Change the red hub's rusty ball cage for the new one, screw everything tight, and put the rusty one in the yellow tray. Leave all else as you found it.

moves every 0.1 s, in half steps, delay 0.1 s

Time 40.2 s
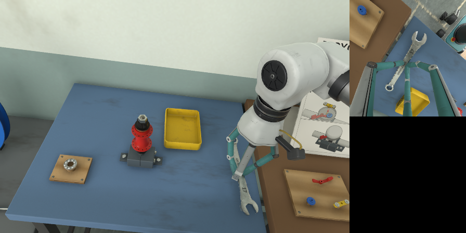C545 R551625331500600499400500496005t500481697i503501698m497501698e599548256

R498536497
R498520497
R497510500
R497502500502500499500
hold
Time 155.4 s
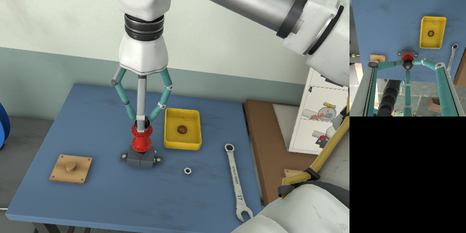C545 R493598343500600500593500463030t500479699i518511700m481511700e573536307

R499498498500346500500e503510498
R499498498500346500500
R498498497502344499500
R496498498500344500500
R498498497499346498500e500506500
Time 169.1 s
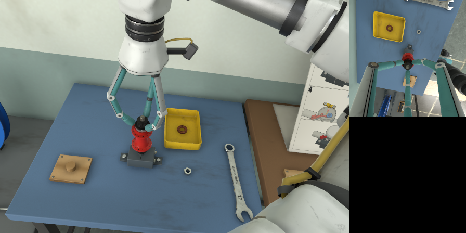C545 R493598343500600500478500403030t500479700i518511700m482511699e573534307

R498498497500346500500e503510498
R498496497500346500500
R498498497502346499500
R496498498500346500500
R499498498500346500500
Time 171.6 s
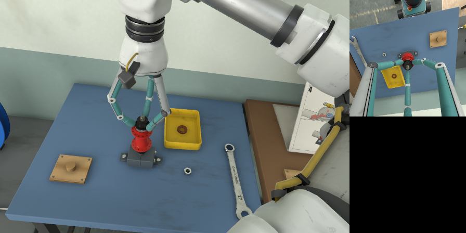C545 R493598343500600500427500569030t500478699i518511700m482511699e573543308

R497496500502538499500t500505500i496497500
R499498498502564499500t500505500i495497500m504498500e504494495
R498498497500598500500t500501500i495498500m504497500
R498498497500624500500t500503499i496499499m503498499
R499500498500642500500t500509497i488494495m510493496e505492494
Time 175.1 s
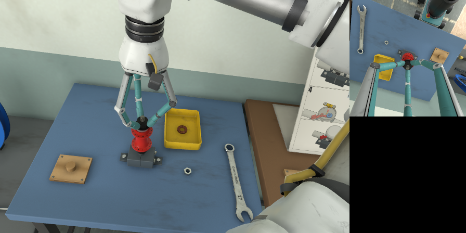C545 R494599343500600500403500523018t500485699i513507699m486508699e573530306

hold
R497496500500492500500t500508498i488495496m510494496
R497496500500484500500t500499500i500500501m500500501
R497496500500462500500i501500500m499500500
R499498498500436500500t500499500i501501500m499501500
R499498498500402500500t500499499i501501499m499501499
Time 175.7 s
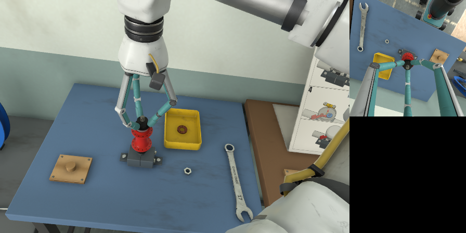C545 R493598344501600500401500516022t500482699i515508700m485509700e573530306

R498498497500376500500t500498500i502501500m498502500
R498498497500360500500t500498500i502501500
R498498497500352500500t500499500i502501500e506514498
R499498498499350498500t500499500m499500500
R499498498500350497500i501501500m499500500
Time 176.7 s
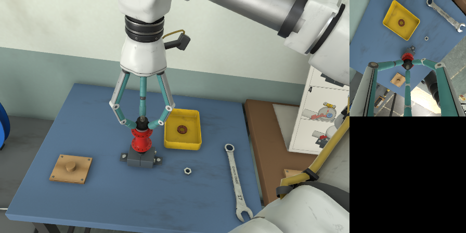C545 R494598343500600500517500402030t500479700i518510700m482511700e573535307

R499496498500350500500
R499496498500350500500
R498498497500350500500
R498498497500350500500
R498498497500348500500e503510498
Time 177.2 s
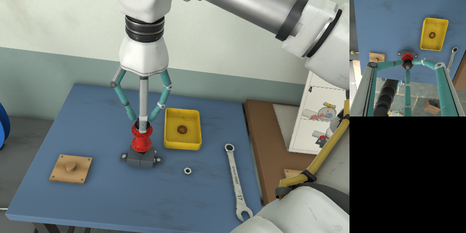C545 R494598344500600500595500468030t500478699i518510700m481510699e573538307

R499498498500348500500
R499498498502348499500
R497498500502350499500
R496498498499354498500e503510500
R498498497499374498500
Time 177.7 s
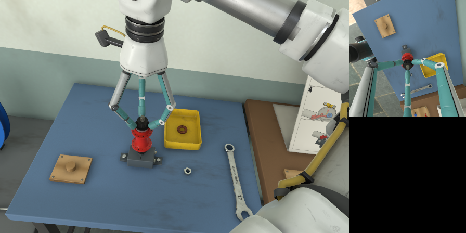C545 R494598344500600501573500568030t500478699i518510700m481510699e573540308

R498498497499400498500
R499498498500438500500
hold
hold
hold
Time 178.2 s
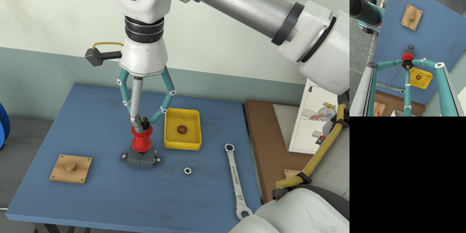C545 R494599343500600500516500599030t500478699i518510700m481510699e573541308

hold
R498496497500506500500t500502500i497499500m502499500
R498496497500516500500t500504500i495498500m504498500
R498496497500538500500t500504500i495497500m504498500
R496498498500562500500t500504500i495497500m504498500
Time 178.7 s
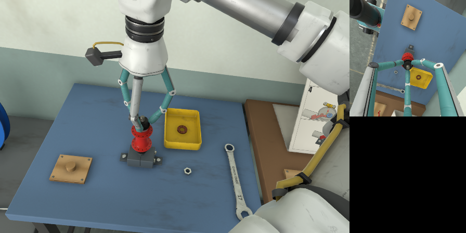C545 R494598343500600500518500598026t500480699i516509700m483510699e573541308

R497498500500594500500t500504500i500500499m504498500e504492495
R499498498500620500500t500504500m500499500
R499498498502636499500t500505498i491496497m507494497
R498498497502644499500t500510496i484491495m513490494
R497498500502646499500t500511496i482490494m515490494e504490495
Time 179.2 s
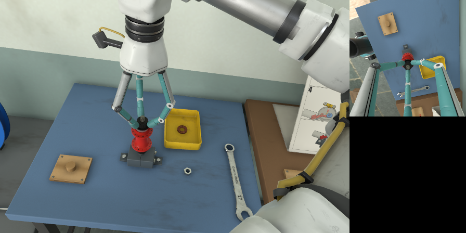C545 R493598343500600500581500559020t500484699i514508699m486509699e573540308

R498498497500646500500m516490494
R498496497501646502500t500513496i482490493m518489493
R498498497501646502500t500514495i479489492m519488492
R498498497501646502500t500515494i478489491m519487491e507492492
R498496497500646500500
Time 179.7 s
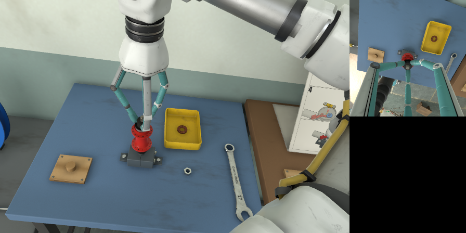C545 R494599344500600500592500461018t500485699i514507699m487509699e573538307

R498496497500646500500t500515495
R496496498500640500500
R496496498500614500500
R496496498500584500500e504494495
R496496498500562500500
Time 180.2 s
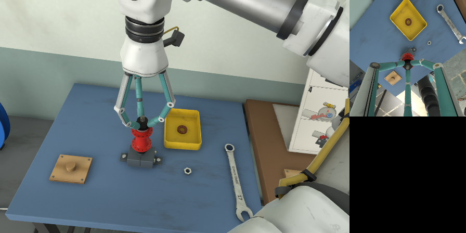C545 R494599344500600500521500402018t500485698i514507699m487509699e573536307

R498496497502552499500i477490491m518486492
R498496497502548499500
R498496497500546500500i476491491m517485492
R499496498500546500500
R499496498500546500500i475493491m516484492
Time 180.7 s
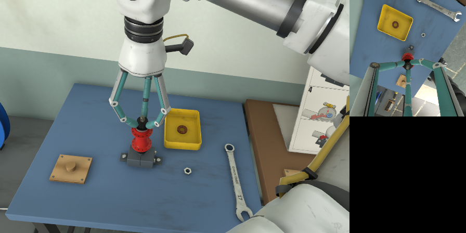C545 R493599343501600500485500401018t500484698i515505699m488509699e573535307

R499496498500548500500
R498496497500548500500e505494494
R498496497500548500500
R498496497500546500500i474494490m515483492
R498496497500538500500t500515495i473495490
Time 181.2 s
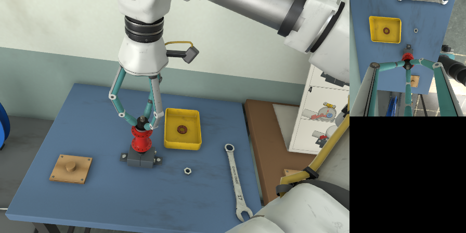C545 R493599344500600500453500412018t500484698i515504699m488509699e573534307

R498496497500528500500i472497490m513481492
R498496497503520500500
R496496498502516499500i473500491m513479492
R496496498500516500500
R496496498500516500500i472501491m513477492
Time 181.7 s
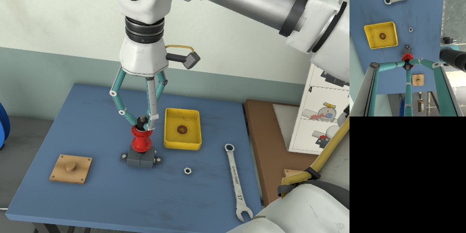C545 R494599343500600500438501421018t500484698i515503699m488510699e573534307

R497496500500518500500
R497496500500518500500i472502491m512476492
R497496500500518500500
R498498497500500500500
hold
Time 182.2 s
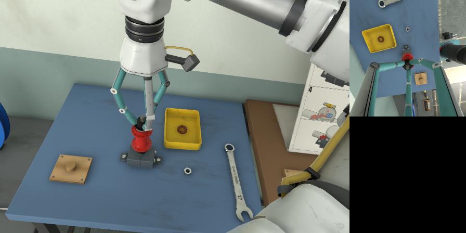C545 R494599343500600500430500429018t500484698i514503699m489511699e573534307

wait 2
R497498500
Rt501514496i475498492m514479492
Rt500507498i488499497m507490497
Rt500499500i499500500m500499500
Rt500499500i501501500m499500500
Rt500498500m498500500
Rt500498500i501502500m497500500
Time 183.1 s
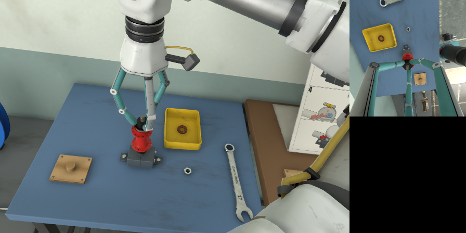C545 R494599343500600500432500426022t500482699i516505699m488512699e573534307

Rt500497500i502502500m496501500
Rt500495500i506506500m493501500
Ri505506500
Ri503505500m496500500
Rt500499501i500502500m498499500
R498490497t500499501
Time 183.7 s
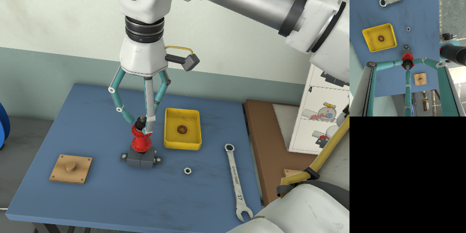C545 R494599343500600500432500427035t500477699i522512699m480513699e573534307

R498480497
R498468497500498500500
R498458497500492500500
R505454496500478500500
R518456494500460500500
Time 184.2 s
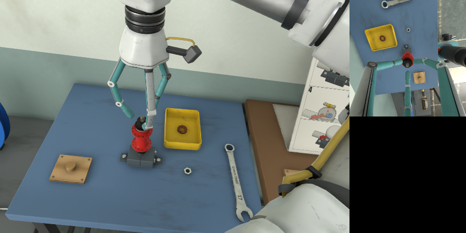C545 R494594343500600500434500425036t500476700i521512699m479512699e573532307

R540468489500430500500
R562484482500402500500
R577506479500378500500e556524434
R581524478500366500500
R576542477502358499500
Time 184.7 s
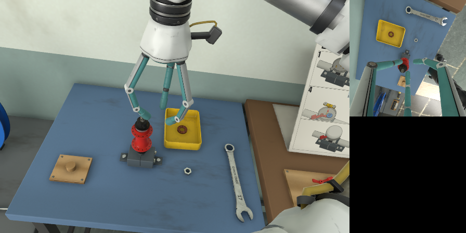C545 R504590341500600500487500401036t500476700i521512699m479512699e579534300

R567560479502356499500
R555572483502354499500
R547578486499356498500
R540582487499356498500e529536452
R534586489499356498500e526528455
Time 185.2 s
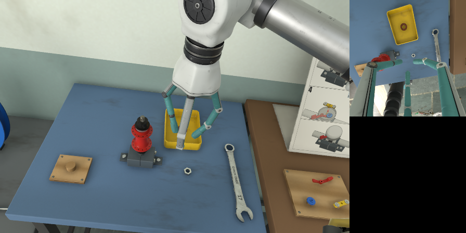C545 R517604337500600500578500437036t500476700i521512699m479512699e588542287

R528590491500364500500
R521594494500380500500
R512586493500412500500
R506568495500450500500
R500540497
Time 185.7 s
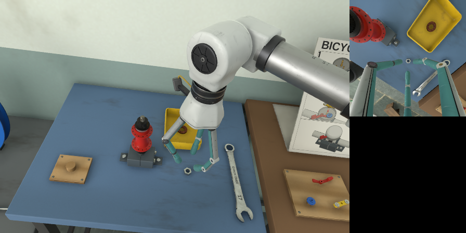C545 R523622336500600499599500516036t500476700i521512699m479512699e591548281

R500518497
hold
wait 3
R496498498
hold
hold
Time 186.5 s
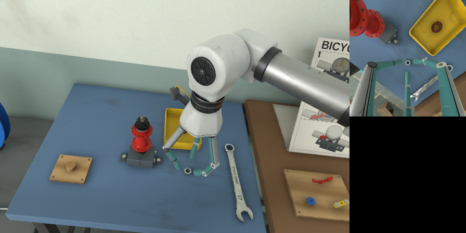C545 R523626336500600500598500521036t500476700i521512699m479512699e592550280

hold
R499498498
R499506498
R499516498
R499526498500502500500
R499530498
R499524498
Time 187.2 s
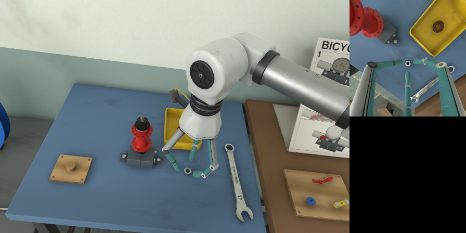C545 R523629336500600499598500521036t500476700i521512699m479512699e591550281

R498516497
R498508497
hold
hold
hold
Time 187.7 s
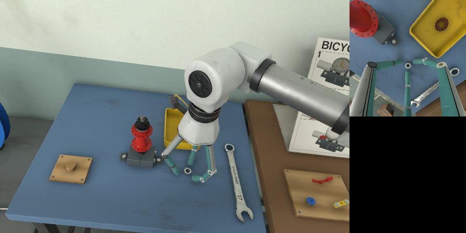C545 R523633336500600499598500520036t500476700i521512699m479512699e591552281

Rt500503500i498499500m502499500
Rt500506500i496498500m504498500
Ri496498500
Rt500506500i496498500m504498500
Rt500506500i496498500m504497500
Rt500506500i496498500m504497500
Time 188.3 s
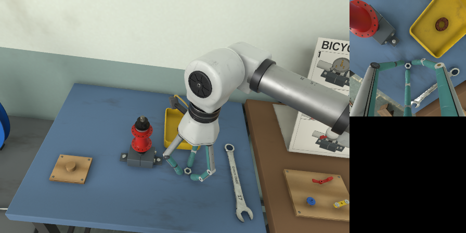C545 R523633336500600500598500520024t500483700i517510699m484510699e591552281

Rt500506500i496498500m504497500
Rt500506500i496498500m504498500
Rt500502500i496497500m504498500
Rt500503498i496497498m504498498
Rt500507497i491494496m509494496
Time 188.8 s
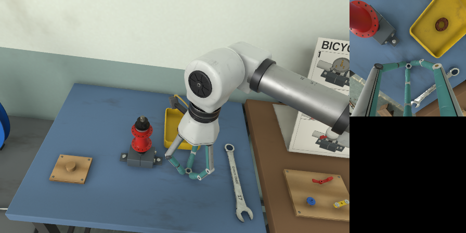C545 R523633336500600500598500520015t500489700i513508700m487507700e591552281

Rt500512495i486492494m514492494
hold
R499492498
R499484498m513491495
R499470498t500510497
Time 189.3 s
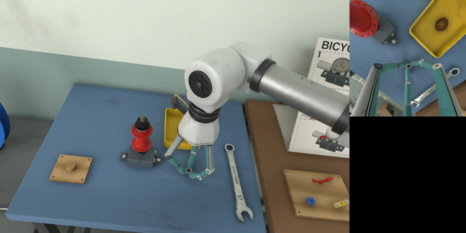C545 R523633336500600499598500520012t500491699i512507699m488507699e591552281

R496458498502498499500
R493436498502480499500
R487418500500456500500
R480404503500422500500e494472515
R471400505500394500500e488470524
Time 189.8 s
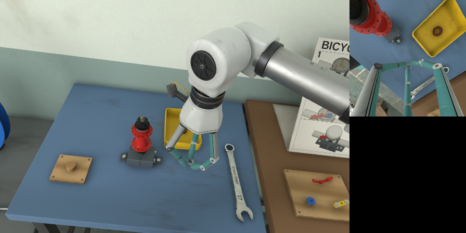C545 R522621336500600500594500534012t500490699i512507699m488507699e592549281

R465400507500376500500e486464528
R460400508500370500500
R458404507499368498500
R453408508499368498500
R444416513499368498500m514492495
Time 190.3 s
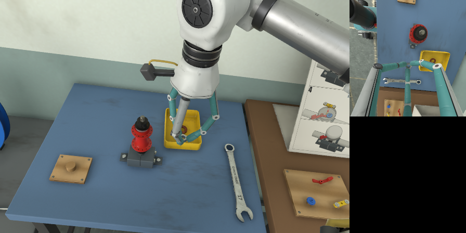C545 R515601338500600500535500594012t500490699i512507699m488507699e588542287

R431426515500370500500e458472560
R419446517500376500500
R415466518500386500500
R422484517500414500500
R435496514500442500500
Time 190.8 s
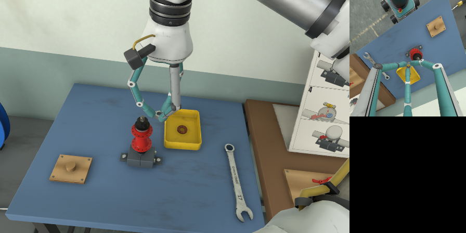C545 R502590341500600500456500590012t500490699i512507699m488507699e578537301

R456506509
R472512504
R487512500
hold
hold
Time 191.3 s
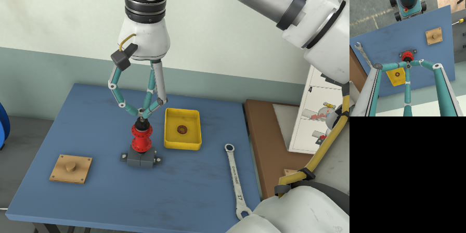C545 R494591343500600500435500576012t500490699i512507699m488507699e572537308

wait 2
R498498497500498500500
R501502494
R501504494
R501508494
R499510496
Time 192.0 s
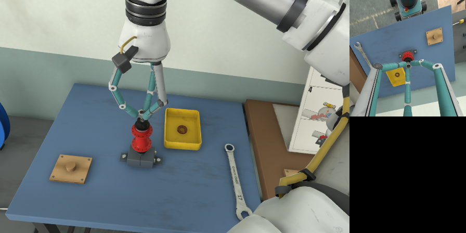C545 R494592343500600500434500575012t500490699i512507699m488507699e573538308

R499508498
R499506498
hold
R496502498
R496502498
